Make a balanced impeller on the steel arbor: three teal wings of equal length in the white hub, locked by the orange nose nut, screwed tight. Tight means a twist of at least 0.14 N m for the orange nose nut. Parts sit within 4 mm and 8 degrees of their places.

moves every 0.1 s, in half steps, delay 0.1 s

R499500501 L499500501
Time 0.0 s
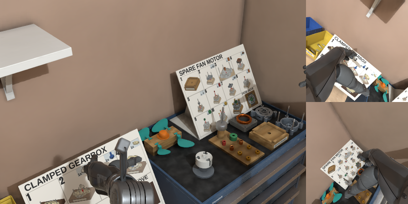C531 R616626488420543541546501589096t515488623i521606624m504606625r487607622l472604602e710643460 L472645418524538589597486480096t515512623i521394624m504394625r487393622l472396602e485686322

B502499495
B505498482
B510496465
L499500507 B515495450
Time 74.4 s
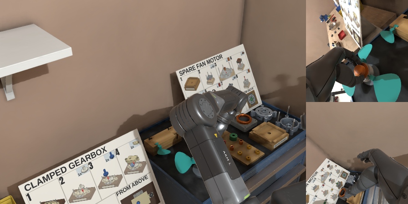C531 R651627495439543566574501568096t515488623i521606624m504606625r487607622l472604602e730643437 L540698484500600500589500546029t516477625i524432626m507433626r490459566l478460559e522625435

L499498499501602499500t501481495i499507497m499508496r500500497l501500498e453486454
L500498500500604500500t502474493i498510497m499511496
L499498501500604500500l501499497
L497498500501606499500t501476493i498512497m500511496r500500497e424512438
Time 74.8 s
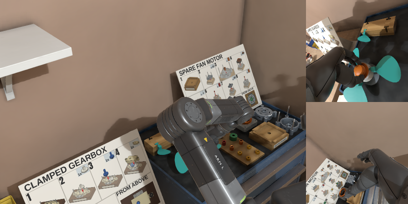C531 R651627495439543566574501568096t515488623i521606624m504606625r487607622l472604602e730643437 L540699484501600499597499477026t516475624i524433625m506434625r490459564l479460558e512623426

L497498500501604499500l500500498
L497498500500604500500r499500497l500500498
L497498500500600500500e423548436
L497500500500492500500t500477493r500500497l500499498
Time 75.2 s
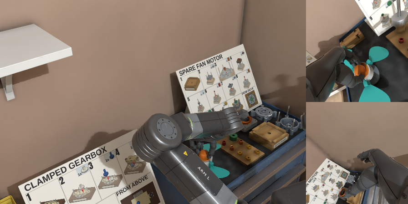C531 R651627495439543566574501568096t515488623i521606624m504606625r487607622l472604602e730643437 L540699485500600499556499417026t516475624i523433626m506434625r490460561l479460555e496628414

hold
L501500501
Lr500499498l500499498
hold
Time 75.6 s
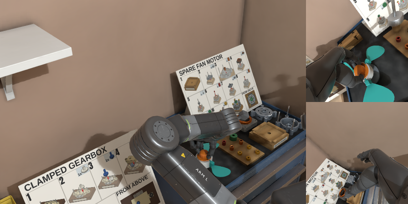C531 R652627495439543566574501568096t515488623i521606624m504606625r487607622l472604602e730643437 L540699485500600499558499419026t515475624i523434626m506434625r490460558l478459553e496628414

Lt501480494i499510497m500509496
L497500500500496500500t500492498i500504499m500504499r500500501l500501500
L497500500500492500500t500501500i500499500m500499500r500501501l500501501
L499500499500490500500t500501500m500499500
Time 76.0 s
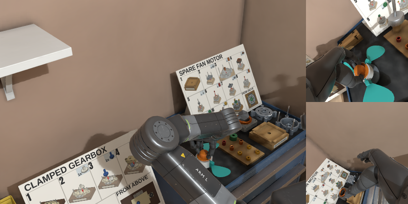C531 R651627495439543566574501568096t515488623i521606624m504606625r487607622l472604602e730643437 L540699485500600499559499419027t515476624i524434625m506434625r490459557l478458552e497628415

L499498499500490500500t500501500i499498500m500498500
L497498500499490499500t500502500i500498500m500498500
L497498500499490499500t500504500i500495500m500495500r500500501l501500501
L499496499500490500500t500510500i500490500m500490500r500500502l501501504
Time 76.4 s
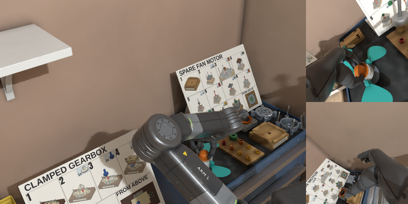C531 R651627495439543566574501568096t515488623i521606624m504606625r487607622l472604602e730643437 L540698485501600499565499424031t515478625i523431626m506432626r490460558l478459552e498627416

L500492500500492500500t500512500i500487500m500486500r500499505
L499482501500494500500t500508500r500500504e510486495
L497470500l500500503
L497464497504510504500r500500502l500500502
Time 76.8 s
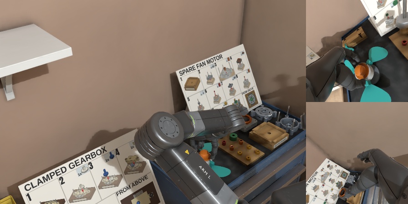C531 R651627495439543566574501568096t515488623i521606624m504606625r487607622l472604602e730643437 L540697485501600499569499428055t515489625i523419626m506418626r491459562l479460556e500626416

L498466496509524505500r500500502
L498470496513532507500l500500501
L498476496513532507500m500501500r499500502
L498478493512532508500
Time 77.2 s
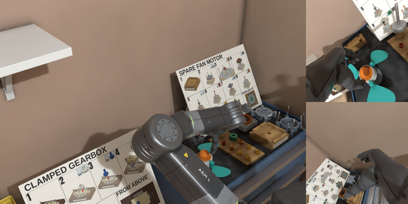C531 R651627495439543566574501568096t515488623i521606624m504606625r487607622l472604602e730643437 L540690484498600504559505419057t515489625i523417626m506416626r491460564l478460558e497625411

L500478492512534508500l500501501
L500478492513534507500r500500501e474508460
L500480489513532507500
L498480487512532508500
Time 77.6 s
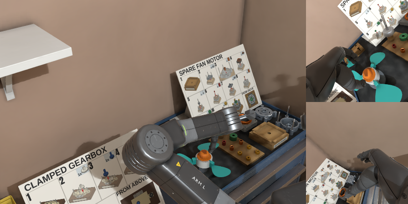C531 R651627495439543566574501568096t515488623i521606624m504606625r487607622l472604602e730643437 L540686483494599514538515409057t515489625i523417626m506417626r490460566l478461559e492627404

L498482487512532508500l501500500
L500482489513534507500
L499482486513534507500
L499482486513532507500
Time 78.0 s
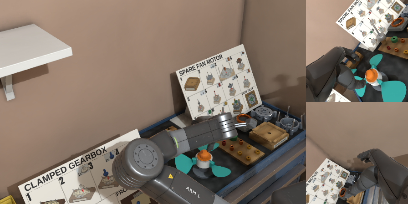C531 R651627495439543566574501568096t515488623i521606624m504606625r487607622l472604602e730643437 L540682481493597525514525404057t515489625i523417626m506417626r490460566l479461560e486631395

L499484486512532508500
L499482486510530507500
L499480483509526505500
L500486489506516503500e492510471
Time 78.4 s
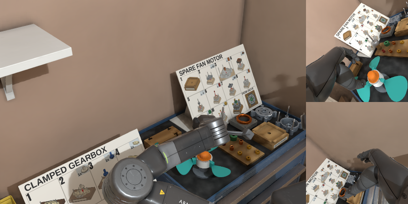C531 R651626494439543566574501568096t515488623i521606624m504606625r487607622l472604602e730643437 L541678478494594534490534406057t515489625i523417626m506417626r490460566l479461560e480637387

Le498500487
hold
L499500501
hold
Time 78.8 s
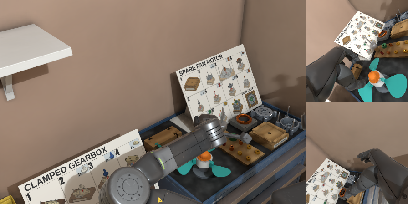C531 R651626494439543566574501568096t515488623i521606624m504606625r487607622l472604602e730643437 L541676477496593537483536408057t515489625i523417626m506417626r490460566l479461560e479639384

L499502504499496499500t500496500i500504500m500505500
L498512511496486496500t500495500
L498520517491476495500i500505500
L496522519490470493500t500496500i500502500m500503499
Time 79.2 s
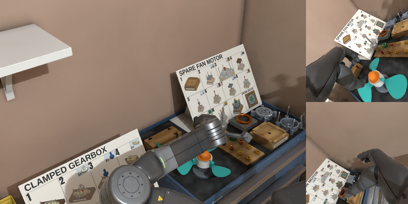C531 R651626494439543566574501568096t515488623i521606624m504606625r487607622l472604602e730643437 L541677477495593536488535407051t515487625i523420626m506421626r490460566l479461560e480638385

L498520517488468492500t501500500m500500499
L498518517488466492500t500499500
L498518517487466493500m500499500e533466544
L498518514487466493500e533468541
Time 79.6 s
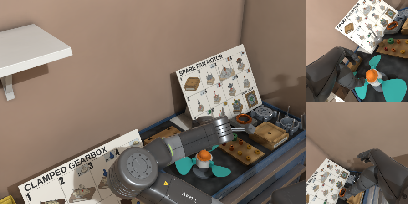C531 R651627494439543566574501568096t515488623i521606624m504606625r487607622l472604602e730643437 L540682480494596527511527404047t515484625i523422626m506422625r490460566l479461560e484632394

L498520514488466492500e533474541
L496520513488468492500
L495522512488468492500
L496520510488466492500
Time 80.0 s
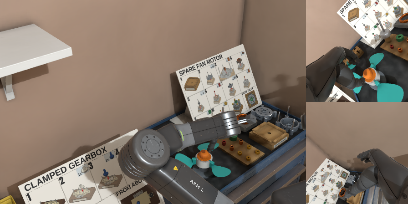C531 R651627495439543566574501568096t515488623i521606624m504606625r487607622l472604602e730643437 L540686483494598516535518408047t515484625i523422626m506422625r490460566l479461560e491627403

L498522509487466493500
L499522507487466493500
L499524504488468492500
L497528503488470492500
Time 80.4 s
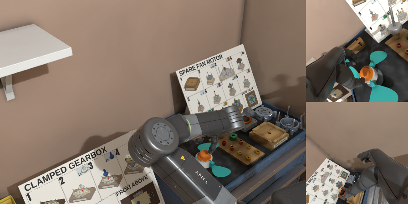C531 R651627495439543566574501568096t515488623i521606624m504606625r487607622l472604602e730643437 L540691484496600507557507418047t515484625i523422626m506422625r490460566l479461560e496625411

L496530502490476493500e518500528
L496530502494486497500
L497524500499478499500
L499514499500440500500
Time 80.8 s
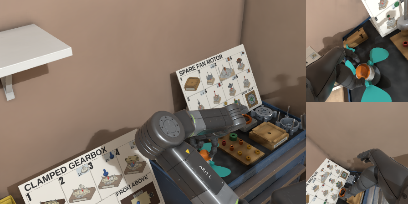C531 R651627495439543566574501568096t515488623i521606624m504606625r487607622l472604602e730643437 L540697485500600500570500429047t515484625i523422626m506422625r490460566l479461560e500626417

L499504499500404500500e572482558
L500498500500388500500
L500498500500384500500
L499500499499384501500e562512554
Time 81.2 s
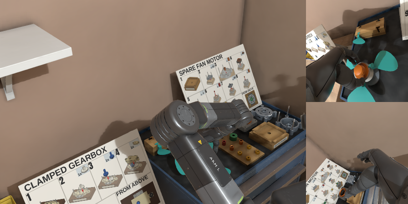C531 R651627495439543566574501567096t515488623i521606624m504606625r487607622l472604602e730643437 L540699484501600500598499479047t515484625i523422626m506422625r490460566l479461560e511624427

L496500499499402501500
L497498500500446500500
L499498499500482500500
hold
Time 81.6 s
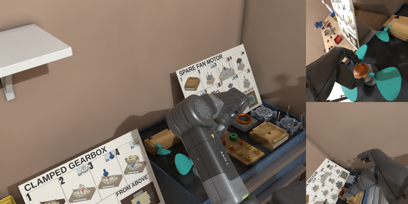C531 R651627495439543566574501568096t515488623i521606624m504606625r487607622l472604602e730643437 L540699485500600500591500543047t515484625i523422626m506422625r490460566l479461560e520626435

hold
L499498499500502500500t500498500i500502500m500501500
L496500499500504500500t500495500i500505500m500505500
Li500505500
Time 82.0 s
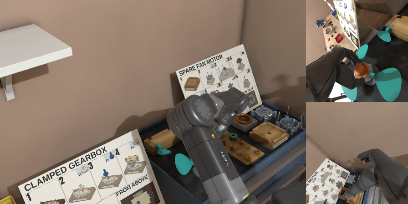C531 R651627495439543566574501568096t515488623i521606624m504606625r487607622l472604602e730643437 L540699484500600500590500543046t515484625i523422626m506422625r490460566l479461560e520626436

L497498497499504499500t500495500i500506500m500505500
L497498497499506499500t500496500i500506500m500505500
L497498497500512500500t500496500i500506500
L497498497501542499500t500500499i500506500m500504501
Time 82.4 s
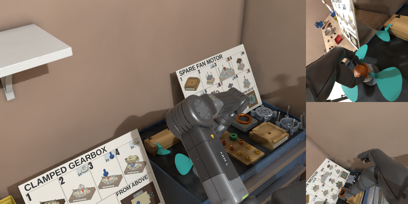C531 R651627495439543566574501568096t515488623i521606624m504606625r487607622l472604602e730643437 L540699484500600499592500540034t515478625i523429626m506428625r490460566l479461560e520626435

L497498500501578499500i500506500m500504501e470484467
L496498499501600499500i500504500m500505500
L497498500500608500500i500501499m500506499
L497500500500612500500t500500501i500500499m500506499e430506440
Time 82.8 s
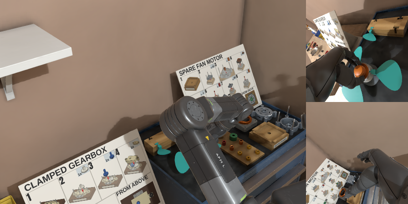C531 R651627495439543566574501568096t515488623i521606624m504606625r487607622l472604602e730642437 L539699484501600500600499495030t515479624i524434626m506433626r490460566l479461560e514624429

L499500501503612500500i500503499m500500499
L501498501501612499500t500491499i499507499m500502499r500500499l500500499e417528428
L501498501501610499500t501482496i499511498m500507497r500500497l500500497
L500500500500610500500t502477494i498514496m500511496
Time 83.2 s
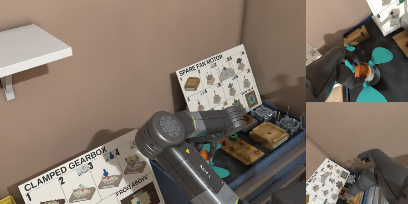C531 R651627495439543566574501568096t515488623i521606624m504606625r487607622l472604602e730643437 L539699485501600499566499425029t515479625i524434626m506436625r490460566l479461559e498627416

L500500500501606499500r500500497e431560439
L500498500501590499500t502478494i498516495m500512496r500500497l501499498
L500498500501570499500l501499498
L501500499500560500500r500500497l501499498
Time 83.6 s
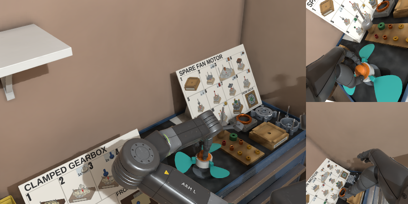C531 R651627495439543566574501568096t515488623i521606624m504606625r487607622l472604602e730643437 L539699485500600500499500400025t515477624i524435626m506437625r490460562l479461556e484638404

L501500499500558500500r500500497l500500498
L501500499499558499500e486530498
L500500497499556499500m499511495r500499497l500500498
L500498497499544499500
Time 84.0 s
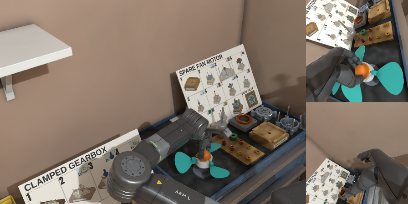C531 R651627495439543566574501568096t515488623i521606624m504606625r487607622l472604602e730643437 L540699485500600501458501409025t515477624i525436626m507438625r490460559l479460554e480646402

L500498497499530499500
L500500497499520499500t503477493r500499499l500499499
L500498497499518499500
L498498496497518500500t503480495i497514496m500509496r500499499l500499499
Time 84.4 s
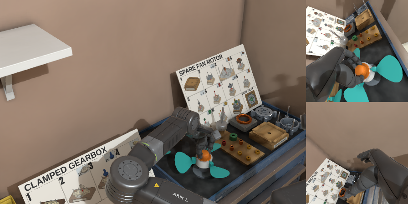C531 R651627495439543566574501568096t515488623i521606624m504606625r487607622l472604602e730643437 L540699485500600501437501423025t515477624i525436626m506438625r490459557l479460552e479650403

L500498497497520500500t503479494i497515495m500510495r499499499l500499499
L500500497499534501500t503478494i497516495m500511495e502510515
L500500494500548500500r500499499
L500500494499556499500
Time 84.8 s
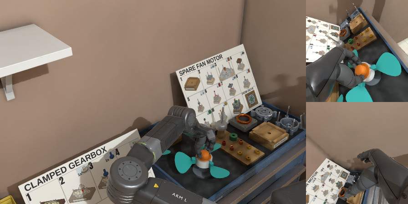C531 R651627495439543566574501568096t515488623i521606624m504606625r487607622l472604602e730643437 L540699485500600500425500434025t516477624i525435626m506438625r490458556l478458551e479652406

L500500494497558500500
L500500494499558501500e516512542
L500500494500556500500
L498498493499540499500
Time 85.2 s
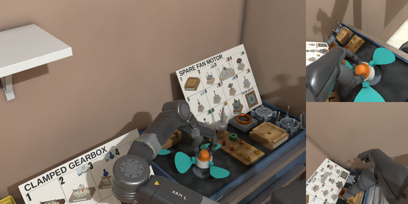C531 R651627495439543566574501568096t515488623i521606624m504606625r487607622l472604602e730643437 L540699486500600501405501468025t518477624i525435626m507438625r490457556l478458551e480656412

Lt498478494
hold
hold
L498500493499530501500t496478494m499509496
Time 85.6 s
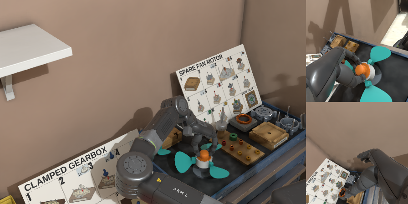C531 R651627495439543566574501568096t515488623i521606624m504606625r487607622l472604602e730643437 L540699486501600501401501485025t519477624i524435626m506438625r490457556l478458551e482658416

L500500492499558501500t496479494i497516495
L500500492497574500500t496480495m500508497e535504560
L500500492497574500500
L500498494499574501500t500483496i498513496m500508497
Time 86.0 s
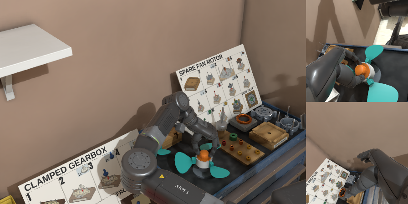C531 R651627495439543566574501568096t515488623i521606624m504606625r487607622l472604602e730643437 L541699485501600500401501517025t515477624i524435626m506438625r490457556l478458551e486659423

L500498494499574501500t502485497i498511497m500507497
L500500494499572501500t503487497i498510497e546498551
L498500493497574500500t502485497
L498498493499574499500t499483496i499512497e546494542
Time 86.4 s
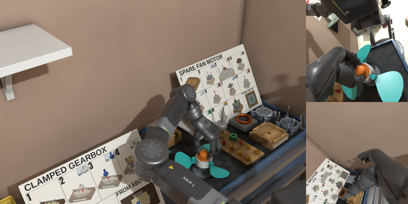C531 R651627495439543566574501568096t515488623i521606624m504606625r487607622l472604602e730643437 L541699484501600499423501564026t516478625i523436626m506438625r490457556l478458551e495660434

Re500500500 L498500493500574500500t497480495i499512496e545468531
L500500494500574500500t494479495i499512496m500506498e553430519
L498498493500568500500t491480495e554416509
L498498496500544500500t488480495
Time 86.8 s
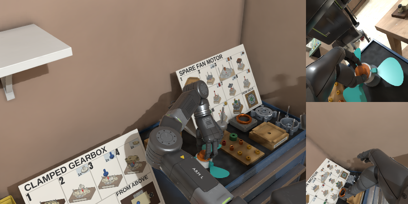C531 R651627495439543566574501568096t515488623i521606624m504606625r487607622l472604602e730643437 L541699483500600498465502594025t523478625i523438626m506439624r490457556l478458551e504653440

Li499509497
Lt487480494i499507497
Lt486481494m500507497
hold
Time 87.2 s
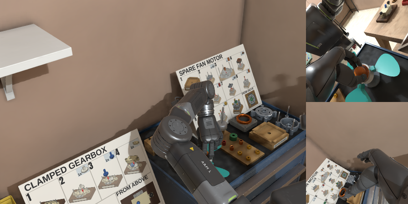C531 R651627495439543566574501568096t515488623i521606624m504606625r487607622l472604602e730643437 L540699483499600498483502599023t523478624i524439625m506439625r490457556l478458551e508647441

L500498497500500500500
hold
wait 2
L504498498501500499500t494489498i499504499m501505498
L508498500501498499500t498498500i500501500m500501500
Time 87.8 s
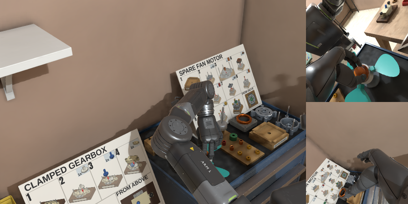C531 R651627495439543566574501568096t515488623i521606624m504606625r487607622l472604602e730643437 L540699483499600498482502598023t522478624i524440625m505439625r490457556l478458551e508647441

L508498500501496499500t500501500i500499500m500499500
L506498500501494499500t499501500i500499500m500498500
L504498498501494499500t498502500i500498500m500497500
L503498500501494499500t498502500i500498500m500497500
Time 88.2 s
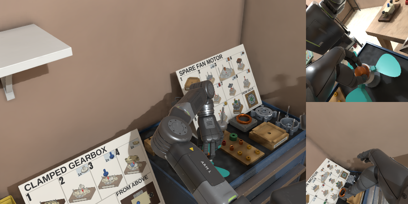C531 R651627495439543566574501568096t515488623i521606624m504606625r487607622l472604602e730643437 L541699483500600498479502598027t525480624i524438625m506437625r490457556l478458551e508647441

Lt495506500i500488500m500489500r500502502l500501502
Lt492512499i500481499m500484500r500501503l500501503
Lt492513499i499481500m500484500r500502507l501502506
Lt495506500i499489500l501501503
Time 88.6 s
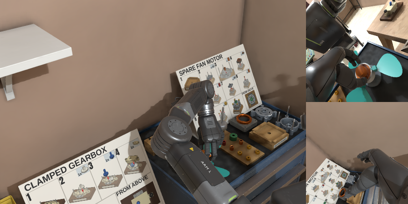C531 R651627495439543566574501568096t515488623i521606624m504606625r487607622l472604602e730643437 L541698483500600498477502597050t519489624i525423625m506424625r490459558l478459553e508647441

Lt498499500i499497500
Lm501498500r500500502l500500502
Lt500497500i500501500r500500502
L497498497
Lr500500502l500500502
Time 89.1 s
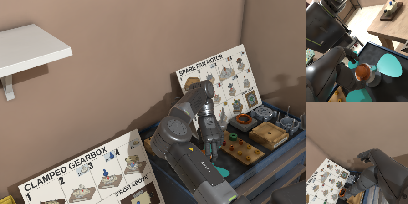C531 R651627495439543566574501568096t515488623i521606624m504606625r487607622l472604602e730643437 L541699483500600498477502597058t515490624i523417625m506417625r490460563l478460557e508647441

Lr500500502
hold
L499498499l501501501
hold
L499490499
L499474499e511476497
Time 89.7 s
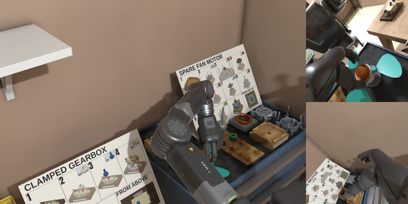C531 R651627495439543566574501568096t515488623i521606624m504606625r487607622l472604602e730643437 L541698483500600498477502597057t515490624i524418625m507417625r490460566l479461560e508647441

L499462499500492500500e511468491
L499462499500478500500e504474490
L498466496500468500500e491484483
L497470494501464499500e485484481
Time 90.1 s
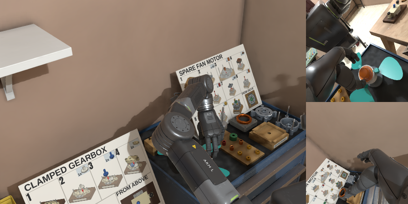C531 R652627495439543566574501568096t515488623i521606624m504606625r487607622l472604602e730643437 L541692483500600498471502596057t515490624i524418625m507417625r490460566l479461560e509642439

L495472493501464499500
L497474492500464500500
L500474492500464500500
L501474487500464500500
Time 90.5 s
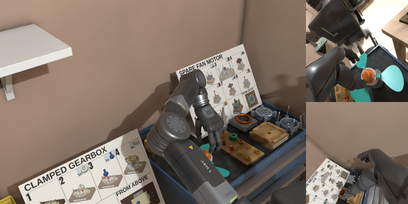C531 R651627495439543566574501568096t515488623i521606624m504606625r487607622l472604602e730643437 L541686482500600499447501585057t515490624i524418625m507417625r490460566l479461560e505639435

L499474486501464499500
L498476485501464499500
L498478485501464499500e468502467
L499478483501464499500e463510466
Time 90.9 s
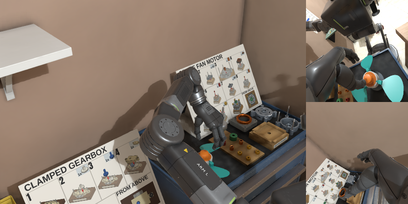C531 R651627495439543566574501568096t515488623i521606624m504606625r487607622l472604602e730643437 L541682480501600499427501568057t515490624i524418625m507417625r490460566l479461560e500637429

L499478483500466500500e468508467
L501476482500470500500e475500468
L501480484500480500500e481502477
hold
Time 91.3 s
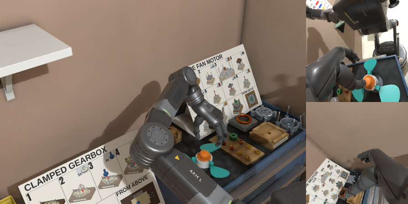C531 R651626495439543566574501568096t515488623i521606624m504606625r487607622l472604602e730643437 L542677476501600500413501549057t515490624i524418625m507417625r490460566l479461560e494638422

hold
hold
hold
hold
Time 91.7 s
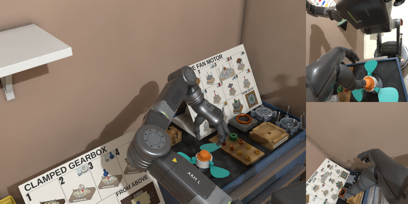C531 R651627495439543566574501568096t515488623i521606624m504606625r487607622l472604602e730643437 L542676475501600500411501545057t515490624i524418625m507417625r490460566l479461560e493639421

L499498499
hold
hold
hold
